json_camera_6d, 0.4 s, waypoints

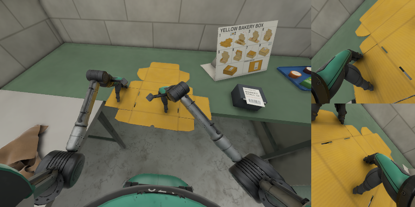R 41 -6 622, -1 59 81, -23 -79 57, 96, tips 15 -10 123, 21 106 124, 4 105 125, -13 107 122, -28 104 102. L -198 -63 668, 0 63 77, -20 76 -62, 96, tips 15 11 123, 21 -104 125, 4 -106 125, -13 -106 122, -28 -104 102. Base. Head 4 46. Camera 504, -1 -61 -79
{"right": {"position": [0.041, -0.006, 0.622], "rotation": [-0.973, 0.179, -0.146, -0.231, -0.786, 0.573], "gripper": 0.096, "thumb": [0.015, -0.010, 0.123], "index": [0.021, 0.106, 0.124], "middle": [0.004, 0.105, 0.125], "ring": [-0.013, 0.107, 0.122], "little": [-0.028, 0.104, 0.102]}, "left": {"position": [-0.198, -0.063, 0.668], "rotation": [0.981, 0.152, -0.124, -0.196, 0.758, -0.621], "gripper": 0.096, "thumb": [0.015, 0.011, 0.123], "index": [0.021, -0.104, 0.125], "middle": [0.004, -0.106, 0.125], "ring": [-0.013, -0.106, 0.122], "little": [-0.028, -0.104, 0.102]}, "base": [0.000, 0.000, 0.000], "head": [0.071, 0.802]}

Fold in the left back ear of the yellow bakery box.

{"right": {"position": [0.041, 0.001, 0.631], "rotation": [-0.978, 0.160, -0.134, -0.209, -0.787, 0.580], "gripper": 0.096, "thumb": [0.016, -0.008, 0.123], "index": [0.021, 0.106, 0.124], "middle": [0.004, 0.105, 0.126], "ring": [-0.013, 0.107, 0.122], "little": [-0.028, 0.104, 0.102]}, "left": {"position": [-0.197, -0.082, 0.649], "rotation": [0.948, 0.248, -0.200, -0.319, 0.772, -0.550], "gripper": 0.072, "thumb": [0.015, -0.009, 0.124], "index": [0.021, -0.087, 0.125], "middle": [0.004, -0.104, 0.125], "ring": [-0.012, -0.088, 0.122], "little": [-0.027, -0.092, 0.109]}, "base": [0.000, 0.000, 0.000], "head": [0.069, 0.802]}
